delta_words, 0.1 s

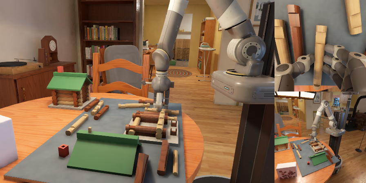R 127 367 986, 0 100 1, 22 -1 97, 19, tips 0 -24 175, 30 18 178, 0 17 177, -30 17 177. Base. Camera 404, 0 27 96, 100 -2 0

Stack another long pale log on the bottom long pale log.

R right 1 up 13 near 1 close 15t500512496i500495498m500494498r500493498 B500500500
